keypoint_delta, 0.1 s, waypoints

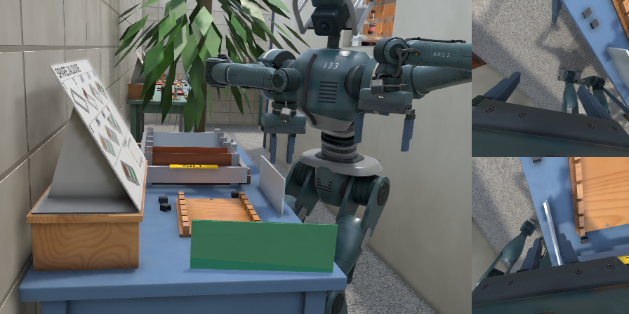R 135 277 1213, 1 100 1, -99 1 -16, 34. L 351 193 1075, 1 100 -1, -71 1 71, 110. Base. Camera 417, 1 22 97, 100 -5 0

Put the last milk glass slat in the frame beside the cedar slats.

R498500501500500498500500500 L501500500497499501497502501 B500500500
